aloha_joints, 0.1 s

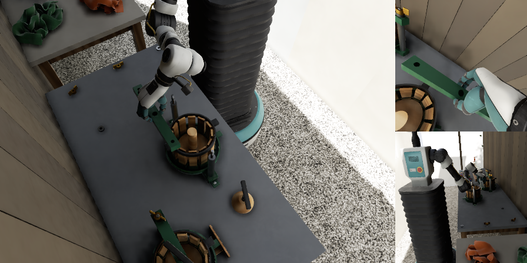R joints 8 28 103 -10 -103 77, 408 -476 231, 5 -2 -100, 15 -99 2, 28, tips 15 26 124, 24 69 125, 6 69 125, -10 43 56, -22 42 51. Torso joints 459. Base. Camera 976 -535 1104, -45 17 -87, 36 93 -1
[0.148, 0.495, 1.806, -0.167, -1.791, 1.348, 0.29, 0.015, 0.026, 0.124, 0.024, 0.069, 0.125, 0.006, 0.069, 0.125, -0.010, 0.043, 0.056, -0.022, 0.042, 0.051, 0.459, 0.000, 0.000, 0.000]

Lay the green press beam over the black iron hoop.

[0.327, 0.330, 1.733, -0.345, -1.860, 1.196, 0.14, 0.018, 0.055, 0.114, 0.022, 0.055, 0.121, 0.005, 0.056, 0.120, -0.010, 0.043, 0.056, -0.021, 0.041, 0.051, 0.459, 0.000, 0.000, 0.000]
